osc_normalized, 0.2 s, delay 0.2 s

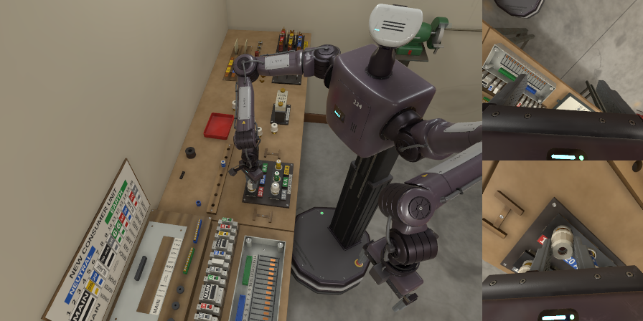R 427 -159 83, 0 0 -100, 20 -98 0, 33. L 403 482 470, 0 0 -100, 0 100 0, 110. Base. Camera 771 594 1249, -24 -59 -77, -90 43 -5

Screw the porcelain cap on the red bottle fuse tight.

[0.001, 0.000, -0.002, -0.004, 0.003, -0.664, 0.98, 0.000, 0.000, 0.000, 0.000, 0.000, 0.000, -1.00, 0.000, 0.000, 0.000]
